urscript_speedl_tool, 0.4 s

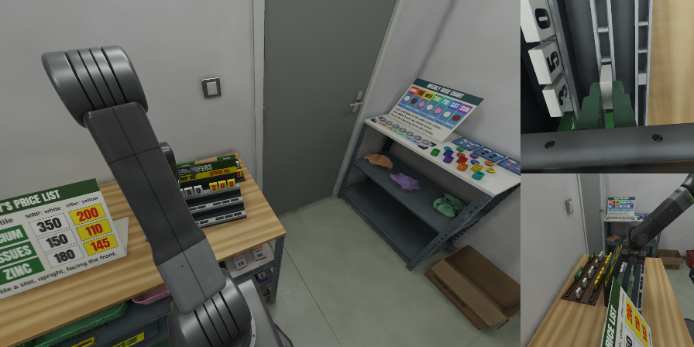R -317 619 534, 0 100 0, 28 0 -96, 11. Base. Camera 733, 0 66 75, 100 0 0

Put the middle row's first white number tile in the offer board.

speedl(in_tool([-0.001, -0.002, 0.007, 0.00, 0.00, 0.00]), a=5)
rq_move(255)
set_base([0.000, 0.000, 0.000])
